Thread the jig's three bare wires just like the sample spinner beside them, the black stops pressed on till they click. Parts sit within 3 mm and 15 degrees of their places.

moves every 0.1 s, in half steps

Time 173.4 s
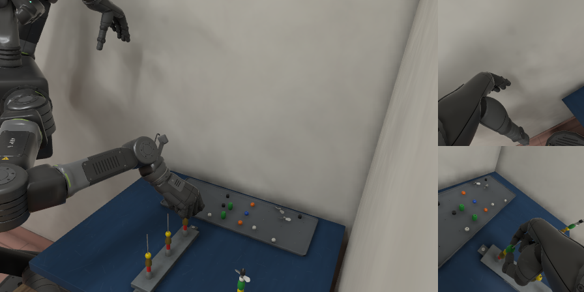C527 R488653441504598517596501473004t518533606i519559608m507544567r490542560l479540554e409599380 L427559521495599509455506411096t515512623i521394624m504394625r487393622l472396602e368524555

R501498504
hold
hold
R501496502i500499500
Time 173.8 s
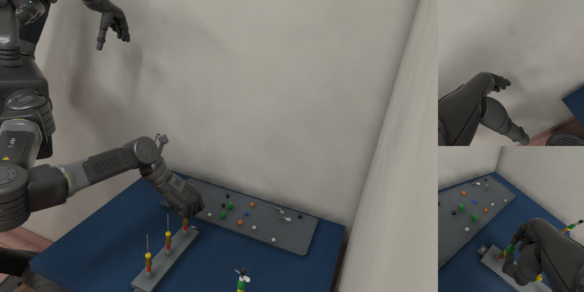C527 R488653441504598517596500473004t518533606i519559608m507544567r490542560l479540554e409599380 L427559521495599509455506411096t515512623i521394624m504394625r487393622l472396602e368524555

Rt501500500i500499500
R501494502t500499500i500501500
R501492504t500498500i500502499
R501482504t500497501i500503500
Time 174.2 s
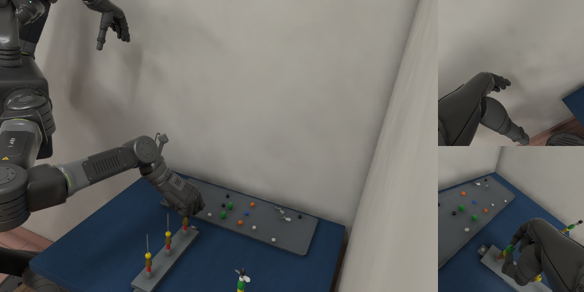C527 R488652441504598517596500473006t518531607i519560608m507544567r490542560l479540554e409599380 L427559521495599509455506411096t515512623i521394624m504394625r487393622l472396602e368524555

R501470504t500496501i500503500
R501454502t499493500i499508500m500499503r500500502l500500502
R501440504t499495499m500499505l500498503
R504428507500502500500m500499505l500499504
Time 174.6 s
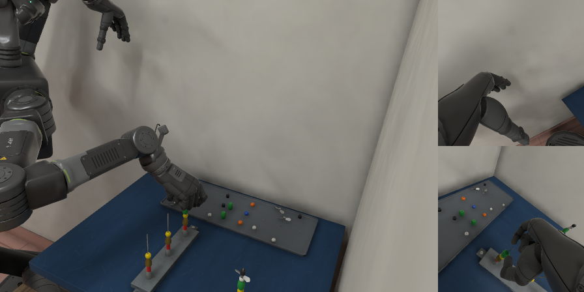C527 R488646441505598517596500473014t518526607i518566608m507544569r490542561l479540555e409599380 L427559521495599509455506411096t515512623i521394624m504394625r487393622l472396602e368524555

R510426514498504501500i499502500m500500504r499500502l500499503e529504508
R526454526498512501500
R541492540500518500500r500500502
R552536549500522500500
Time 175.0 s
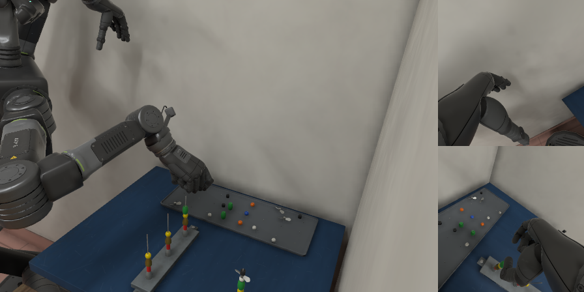C527 R493635445506598517594500466017t517524606i517569608m507543574r490542563l478539559e418599383 L427559521495599509455506411096t515512623i521394624m504394625r487393622l472396602e368524555

R558562554498524501500l501500501
R558576554498526501500r500499501
R556580555499526498500
R555580553499526498500
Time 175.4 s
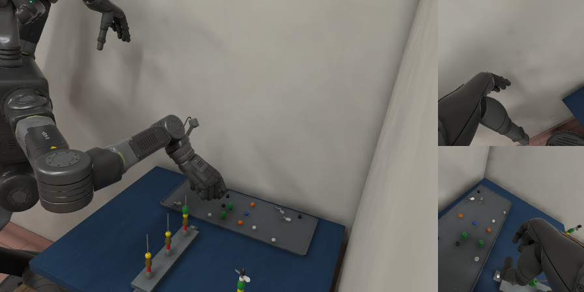C527 R504649455508598515587501451017t517524606i517569608m506543574r490541565l479539560e436597393 L428559521495599509455506411096t515512623i521394624m504394625r487393622l472396602e368524555

R553578551499524498500r500499501
R546568543499520498500
R535558535499516498500
R524542524500512500500
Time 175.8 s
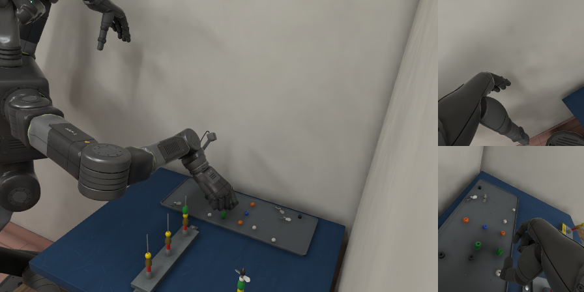C527 R514663463511598514579500439017t517524606i517569608m506543574r490540566l479539560e450599405 L428559521495599509455506411096t515512623i521394624m504394625r487393622l472396602e368524555

R513530515500508500500
R504516507
R501506504
Re503492503
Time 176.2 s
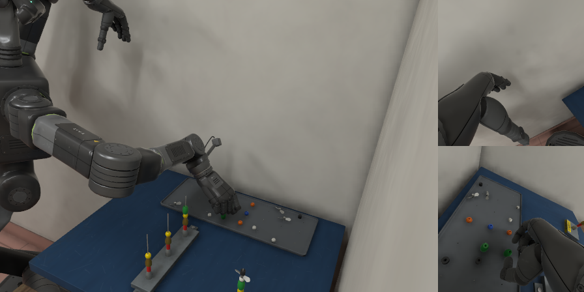C527 R516668465511598513577500436017t517524606i517569608m506543574r490540566l479539560e453600409 L428559521495599509455506411096t515512623i521394624m504394625r487393622l472396602e368524555

R498498501
hold
hold
R497502497t500501500i500499500
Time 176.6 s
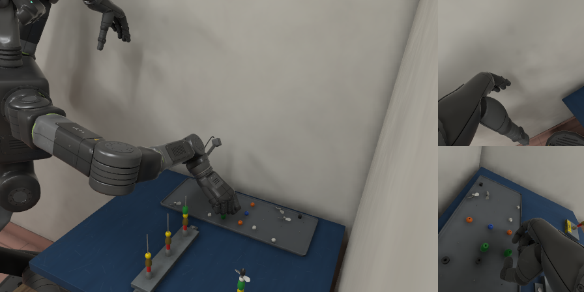C527 R516668465511598513577500436017t517524606i517569608m506543574r490540566l479539560e453599409 L428559521495599509455506411096t515512623i521394624m504394625r487393622l472396602e368524555

R498506494t500504499i500497499m500500499r500500499l500500498
R498518494t500501500i500499500m500500501r500500501l500500499
R498528499t500503499i500497499m500500499r500500499
R498528501t500499500i500499500m500500501r500500501l500500501
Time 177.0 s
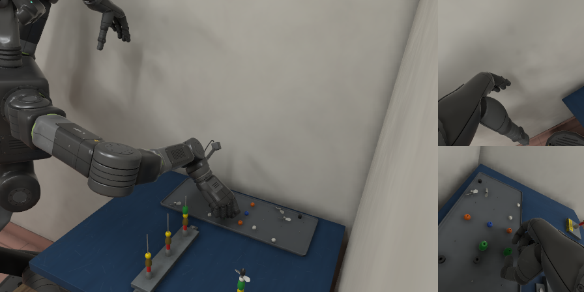C527 R515671464511598513577500436014t517527606i517567607m507543574r490540566l479539559e453600409 L428559521495599509455506411096t515512623i521394624m504394625r487393622l472396602e368524555

R499520502t500502499i500497499m500500499r500500499l500500499
Rt500499501i500501501m500500501r500500501l500500501
hold
R498498501
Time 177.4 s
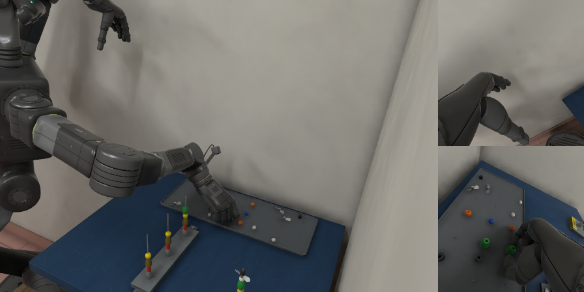C527 R515674464511598513577500436013t517527606i517567608m507543574r490540566l479539560e453601409 L428559521495599509455506411096t515512623i521394624m504394625r487393622l472396602e368524555

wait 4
R498496501
hold
hold
R498498501
hold
hold
Rt500505500i500495500
hold
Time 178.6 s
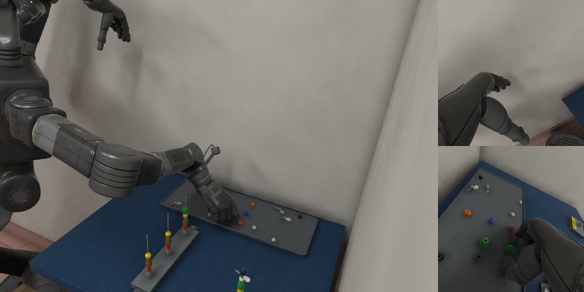C527 R515674464511598513577500436013t517527607i517566608m507543574r490540566l479539560e453601409 L428559521495599509455506411096t515512623i521394624m504394625r487393622l472396602e368524555

Ri500495500
Ri501495500
Ri501495500
Rt501502500i501495500
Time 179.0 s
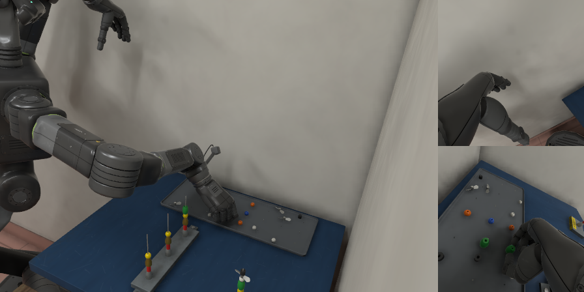C527 R515674464511598513577500436005t517532607i518560608m507543574r490540566l479539560e453601409 L428559521495599509455506411096t515512623i521394624m504394625r487393622l472396602e368524555

Rt500503500
Rt500501499i500498499m500500499r500500499l500500499
Rt500502498i500497497m500500497r500500497l501500498
Rl501500497
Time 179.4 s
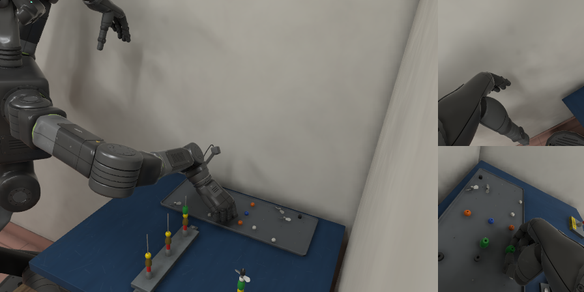C527 R515674464511598513577500436004t517532607i518559608m507543574r490540566l479539559e453601409 L428559521495599509455506411096t515512623i521394624m504394625r487393622l472396602e368524555

Rt501504498i501495498m500500497r500500497
Rm500500497r500500497l500500497
Rm500500497r500500497
Rt500502499m500500497r500500497l500500498
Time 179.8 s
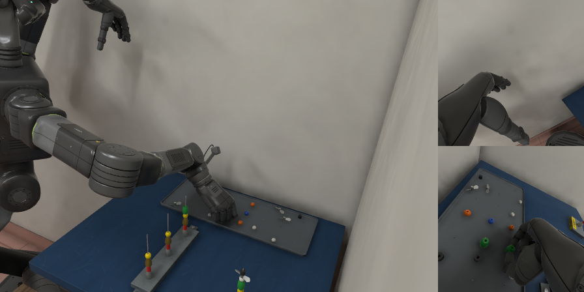C527 R515674464511598513577500436003t518533606i519558608m507544570r490540562l479539556e453601409 L428559521495599509455506411096t515512623i521394624m504394625r487393622l472396602e368524555

R498492501
R496484501m500500497r500501498l500501498
R493468496500498500500
R486454489
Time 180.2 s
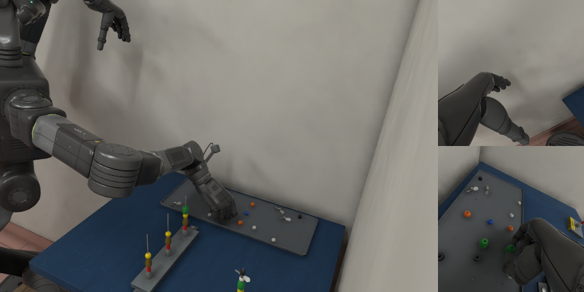C527 R515672464511598513577500436003t518533606i519558608m507544566r491541559l479540553e452600408 L428559521495599509455506411096t515512623i521394624m504394625r487393622l472396602e368524555

R478434475500494500500m500501499r499501499l500501499
R466418462500492500500
R454406449500490500500
R448402444498488501500
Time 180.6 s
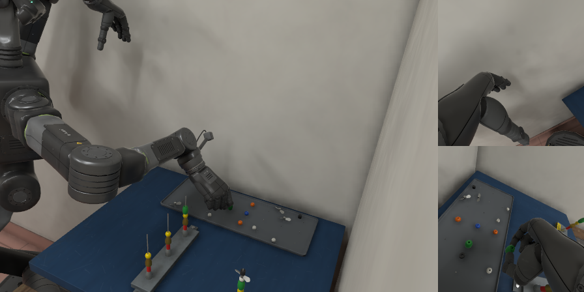C527 R509657457511598514580500440003t518533606i519558608m507544565r490542558l478541553e443597398 L428559521495599509455506411096t515512623i521394624m504394625r487393622l472396602e368524555

R448404442498486501500
R448404442500486500500
R444412437500486500500
R439426433500486500500
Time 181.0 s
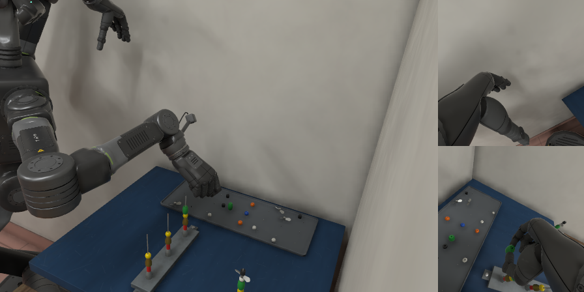C527 R499639445510598515585499448003t518533606i519558608m507545565r490542558l478541553e426597387 L428559521495599509455506411096t515512623i521394624m504394625r487393622l472396602e368524555

R432448426500484500500e386524454
R426470418501482502500e369532459
R428490419501482502500e366536469
R434502425498484501500
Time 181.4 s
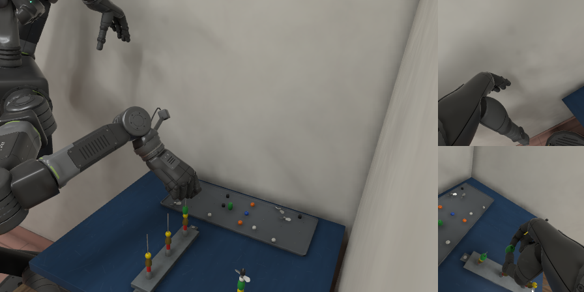C527 R485632429508598516591500458003t518533606i519558608m507545565r490542558l478541553e402602379 L427559521495599509455506411096t515512623i521394624m504394625r487393622l472396602e368524555

R453514447498488501500
R474524474
R494522493501496502500
R501512502
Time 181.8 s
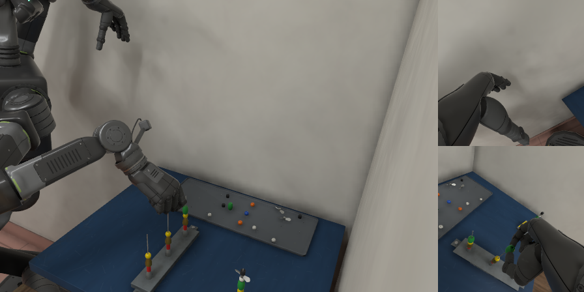C527 R478635422507599516593500463003t518533606i519558608m507545565r490542558l478541553e389605378 L427559521495599509455506411096t515512623i521394624m504394625r487393622l472396602e368523555

hold
hold
hold
R501498502
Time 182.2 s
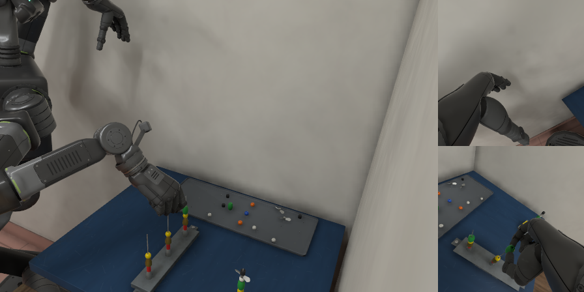C527 R478636422506599516593500464003t518533606i519558608m507545565r490542558l478541553e389605378 L427559521495599509455506411096t515512623i521394624m504394625r487393622l472396602e368523555

hold
R503500503
hold
R503498503
hold
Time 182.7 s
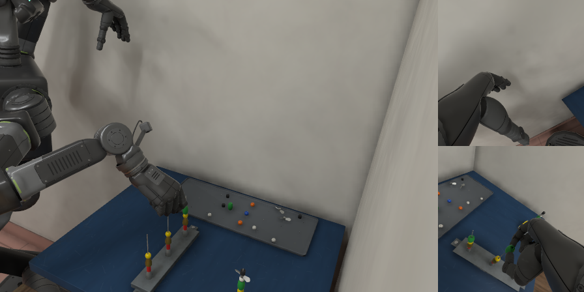C527 R478637422506599516593500463003t518533606i519558608m507545565r490542558l478541553e389605378 L427559521495599509455506411096t515512623i521394624m504394625r487393622l472396602e368523555

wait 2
R501502502t499502499i501495497
R502506501
R502510501
R501512502
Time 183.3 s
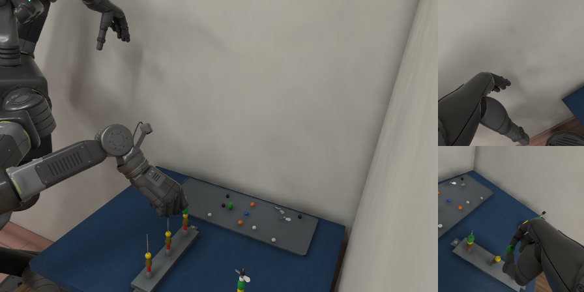C527 R479638421506599516593500464003t517533606i519558608m507545565r490542558l478541553e389604378 L427559521495599509455506411096t515512623i521394624m504394625r487393622l472396602e368523555

R499514502e494510502
R499518502
R501530502
R501540502
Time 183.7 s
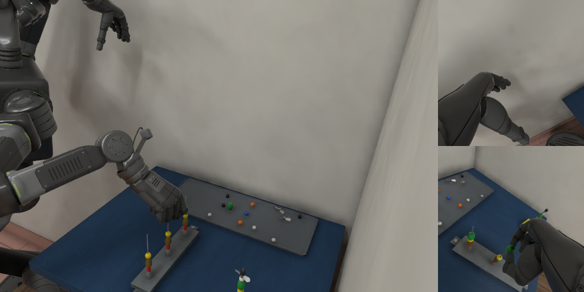C527 R479642421506599516593500463003t517533606i519558608m507545565r490542558l478541553e388606378 L427559521495599509455506411096t515512623i521394624m504394625r487393622l472396602e368525555

R501548502
R501546502
R501536502e498504501
R501524502e498506501
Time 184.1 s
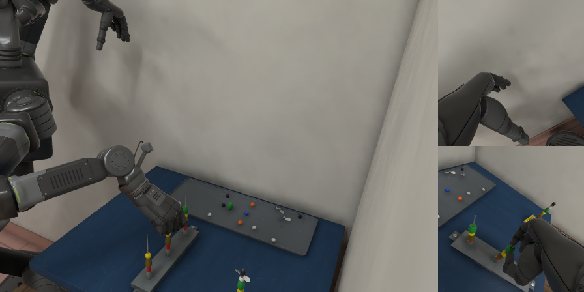C527 R479651421506599516593500464003t517533606i519558608m507545565r490542558l478541553e387605378 L427559521495599509455506411096t515512623i521394624m504394625r487393622l472396602e368524555

R501510502e498504501
Re498504501
hold
hold
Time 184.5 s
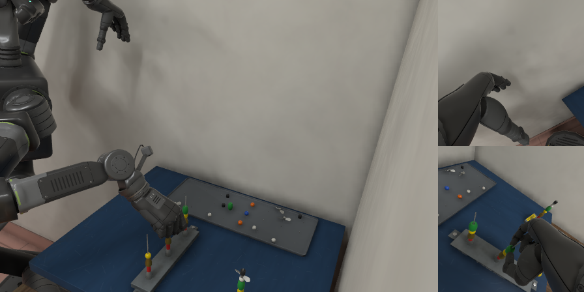C527 R479652421506599516593500463003t517533606i519558608m507545565r490542558l478541553e387606378 L427559521495599509455506411096t515512623i521394624m504394625r487393622l472396602e368524555

hold
Rt499501500i500497499
R501496504t500500499i500499500
R501494504t500499500i500501500
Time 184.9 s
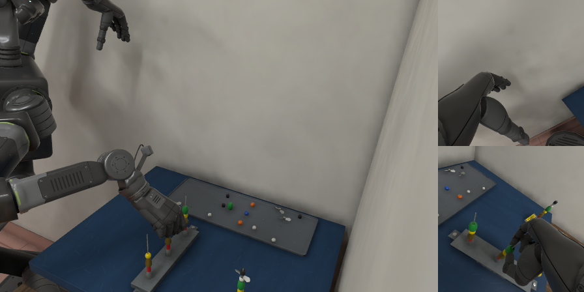C527 R479652421506599516593500463004t517533607i518558608m507545565r490542558l478541553e387606378 L427559521495599509455506411096t515512623i521394624m504394625r487393622l472396602e368524555

R501492502t500498500i500502500
R501482502t500497500i500502499
R501468502t500497501i500503499
R501448504t500492500i499509499m500499503r500500502l500499502
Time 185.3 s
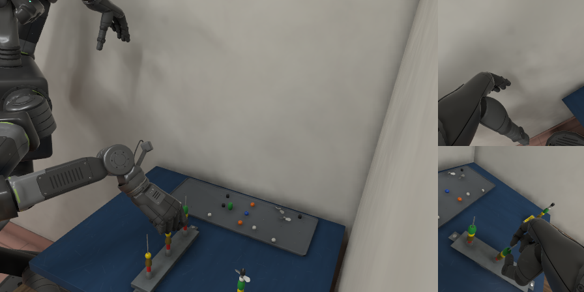C527 R479648421506599516593500463009t517529607i518562608m507544565r490542558l478541553e387606378 L427559521495599509455506411096t515512623i521394624m504394625r487393622l472396602e368524555

R502434506t500494501m500499506r500499504l501498503e508500500
R508424512500498500500t500496499i499506500m500500506l501499505e525500501
R516428525500494500500t500500499m500500506r500500504
R537448549500488500500r500501503l500500503
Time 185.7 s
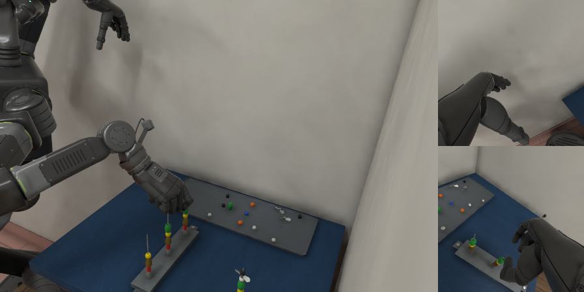C527 R481634424506598516594500466017t517524606i517569607m507544573r490541563l479539557e391605378 L427558521496599509455506411096t515512623i521394624m504394625r487393622l472396602e368524555

R555480574500482500500r500500502
R570496588500478500500r500500502l500500502e602482514
R571502592500476500500e602484522
R568516590500476500500r500499501e598484528
